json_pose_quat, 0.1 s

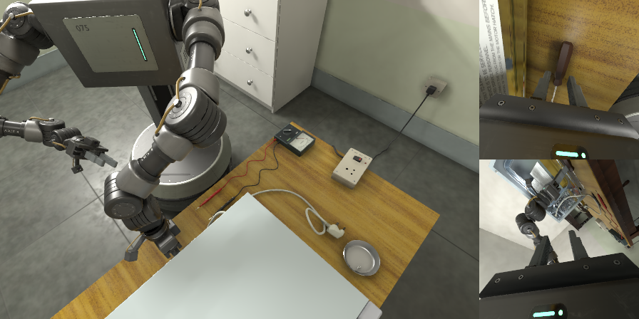R 374 -63 171, 50 87 -1, -48 27 -83, 38. L 617 173 47, 21 22 -95, -68 -67 -30, 33. Camera 821 407 801, -58 -6 -81, -3 100 -6
{"right": {"position": [0.374, -0.063, 0.171], "rotation": [0.704, -0.603, 0.373, 0.021], "gripper": 0.038}, "left": {"position": [0.617, 0.173, 0.047], "rotation": [0.143, -0.912, 0.380, -0.058], "gripper": 0.033}}

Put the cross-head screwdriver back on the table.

{"left": {"position": [0.602, 0.157, 0.080], "rotation": [0.143, -0.912, 0.380, -0.057]}}
